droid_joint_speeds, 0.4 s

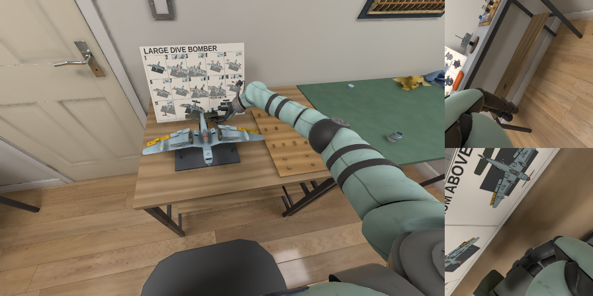R joints 72 36 -58 51 136 -68 127, 657 -69 895, 17 98 -8, 1 -8 -100, 17, tips 12 24 104, 20 54 105, 5 54 105. L joints -67 67 50 138 80 -109 129, 147 556 903, -21 -1 -98, -15 -99 5, 81, tips 13 10 103, 18 -89 104, 3 -90 105. Torso joints 224. Base. Camera 148 -14 1339, 59 -13 -80, -18 -98 3

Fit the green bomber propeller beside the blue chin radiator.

[-0.05, 0.09, 0.06, -0.01, 0.06, -0.10, -0.06, 0.76, 0.000, -0.007, 0.001, 0.000, 0.007, 0.000, 0.001, 0.007, 0.002, 0.00, 0.00, 0.00, 0.00, 0.00, 0.00, 0.00, 0.00, 0.000, 0.000, 0.000, 0.000, 0.000, 0.000, 0.000, 0.000, 0.000, 0.000, 0.000, 0.000, 0.000]
